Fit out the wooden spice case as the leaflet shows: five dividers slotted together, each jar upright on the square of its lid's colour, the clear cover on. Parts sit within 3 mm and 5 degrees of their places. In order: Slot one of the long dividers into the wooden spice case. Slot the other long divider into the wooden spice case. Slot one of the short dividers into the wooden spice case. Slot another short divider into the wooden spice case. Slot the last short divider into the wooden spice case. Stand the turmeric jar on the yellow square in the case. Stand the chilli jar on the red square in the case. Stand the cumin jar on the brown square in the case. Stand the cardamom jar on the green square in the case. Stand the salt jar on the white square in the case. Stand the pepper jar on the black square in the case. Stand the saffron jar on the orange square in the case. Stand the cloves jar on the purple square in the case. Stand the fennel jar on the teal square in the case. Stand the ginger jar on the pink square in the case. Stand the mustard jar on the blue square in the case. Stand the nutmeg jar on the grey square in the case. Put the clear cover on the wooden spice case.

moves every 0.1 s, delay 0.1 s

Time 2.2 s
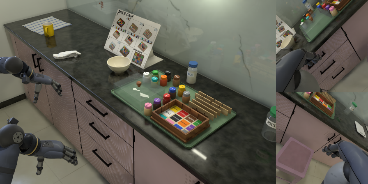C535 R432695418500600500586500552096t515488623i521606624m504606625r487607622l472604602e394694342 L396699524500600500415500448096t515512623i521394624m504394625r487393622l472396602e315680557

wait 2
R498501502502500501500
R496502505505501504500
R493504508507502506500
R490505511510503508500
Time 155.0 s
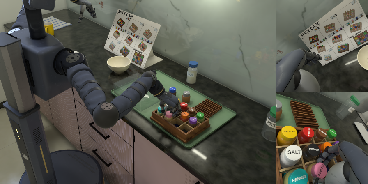C535 R540722522499600499600501493030t515522624i524567625m506568625r490543556l478542551e473671455 L426657666500600500437500422096t515512623i521394624m504394625r487393622l472396602e342640678

R500492500t500496500i500504500m500504500e500504500
R500485501t500492500i500510500m500509500r500498504l500498504
R500482504t500495500m501508500l500499503
R501482511i499506500r500498506l501498506
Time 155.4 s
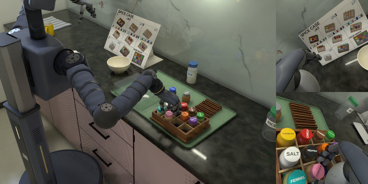C535 R540719522499600499600501492041t515517624i524573625m506574625r490542557l478541552e473672455 L426657666500600500437500422096t515512623i521394624m504394625r487393622l472396602e342641678

R505487524
R507493537500501500500r500500504l500500503
R508497546500502500500r500500502l500500502
R509498551500502500500r500500502l500500502
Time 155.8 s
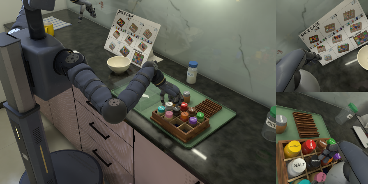C535 R541713533499600500600501492049t515514624i524579625m506579625r490541563l479539558e483668461 L425657665500600500437500422096t515512623i521394624m504394625r487393622l472396602e342640678

R509499552500502500500r500500502
R508501551500502500500
R508503551500502500500
R508505551e527486547
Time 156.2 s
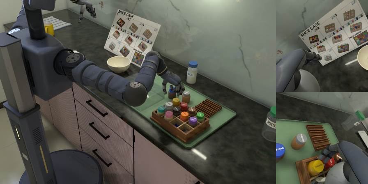C535 R546713555499600499599501488049t515514624i524579625m506579625r490541566l478539559e501662479 L426657666500600500437500422096t515512623i521394624m504394625r487393622l472396602e342640678

R508507546501501499500e522487546
R507507538501502499500
R504509525
R502508514
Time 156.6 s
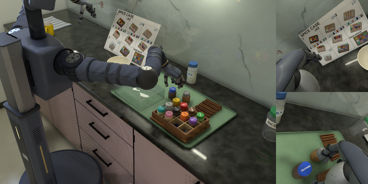C535 R549716576500600500599500486049t515514624i524579625m506579625r490541566l478539560e511657500 L426657666500600500437500422096t515512623i521394624m504394625r487393622l472396602e342640678

R501505505
R500502501
hold
hold
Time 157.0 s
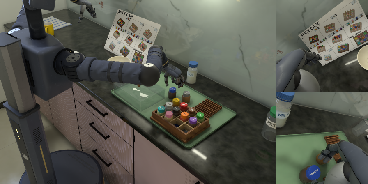C535 R550718579500600500599500486049t515514624i524579625m506579625r490541566l478539560e513657504 L426657666500600500437500422096t515512623i521394624m504394625r487393622l472396602e342640678

R499507500t500504500i500496500m500496500
R499514501t500505500i500495500m500495500
R500515500t500505500i500495500m500495500
R500512500t500504500i500495500m500495500
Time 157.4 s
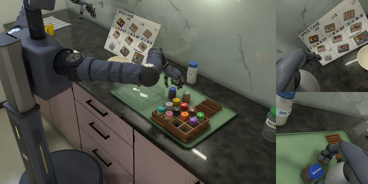C535 R549721580500600500599500486043t515517624i524576625m506575625r490541566l478539560e513658504 L426657666500600500437500422096t515512623i521394624m504394625r487393622l472396602e342640678

R500508500t500504500i500495500m500495500
Rt500504500i500495500m500495500
Rt500504500i500495500m500495500
Rt500500499i500495500m500495500
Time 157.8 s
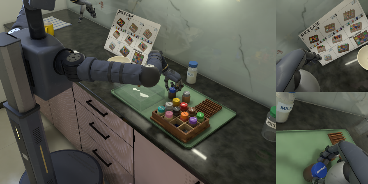C535 R550725580500600500599500486033t515522625i523569625m506569626r490541566l478539560e513659505 L426657666500600500437500422096t515512623i521394624m504394625r487393622l472396602e342640678

Rt500502500i500499500m500499500
Rt501509498i500498499m500497498r500500499l501500499
R499500500t501517496i499496498m500495497r500500497l501500497
R499499500t501519495i499493498m500492497
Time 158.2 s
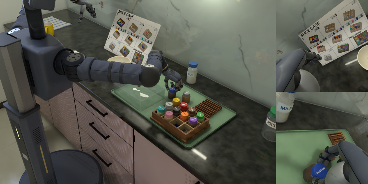C535 R550725580500600500599500486031t515522624i524567625m506568626r490541566l479539559e513659505 L426657666500600500437500422096t515512623i521394624m504394625r487393622l472396602e342640678

R500492500t501517496i499492498r500500497l501500497
R500484498m499491497r500500497
R500473491l500500498
R500464481r500500497l500500498
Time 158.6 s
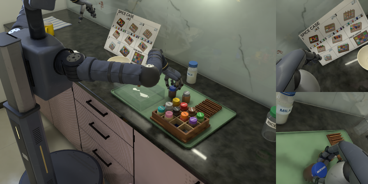C535 R550722579500600500599500486028t515524624i524567625m506568625r490541562l479539556e513658504 L426657666500600500437500422096t515512623i521394624m504394625r487393622l472396602e342640678

R499464468500499500500
R499470458r500501497l500501498
R499477452500498500500
R499483449
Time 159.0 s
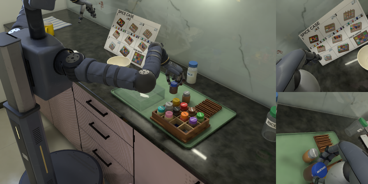C535 R549707566500600500599500487028t515524624i524567625m506568625r490541559l479540553e507658490 L426657666500600500437500422096t515512623i521394624m504394625r487393622l472396602e342640678

R499488447499499500500r499501498l500501499
R499492446499498500500e466521461
R499496446e464522463
R499499447500499500500e463521468
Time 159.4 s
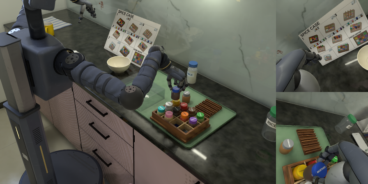C535 R549701543500600500599500489028t515524624i524567625m506568625r490542556l478541552e494665471 L426657666500600500437500422096t515512623i521394624m504394625r487393622l472396602e342640678

R499504447500499500500
R499508450500499500500
R499515460499499500500
R499520474
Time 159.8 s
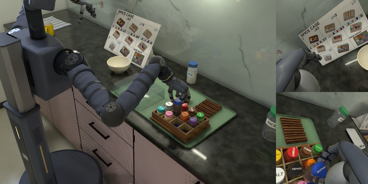C535 R548703519500600500600500491028t515524624i524567625m506568625r490542556l478541552e477673458 L426657666500600500437500422096t515512623i521394624m504394625r487393622l472396602e342640678

R500520488e488507495
R500516497500500500500
R500509500
hold
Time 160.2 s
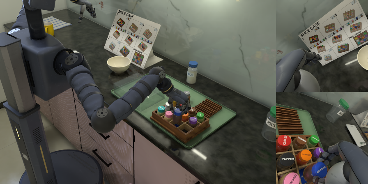C535 R548711512500600500600500492028t515524624i524567625m506568625r490542556l478541552e470676455 L426657666500600500437500422096t515512623i521394624m504394625r487393622l472396602e342640678

hold
hold
R500503501
R500507501
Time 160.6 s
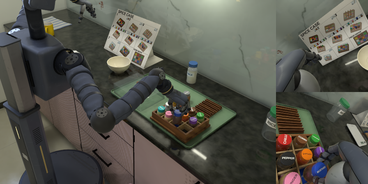C535 R548712512500600500600500492028t515524624i524567625m506568625r490542556l478541552e470676454 L426657666500600500437500422096t515512623i521394624m504394625r487393622l472396602e342640678

R500512501
R500516500
R500517500501500501500
R499515500
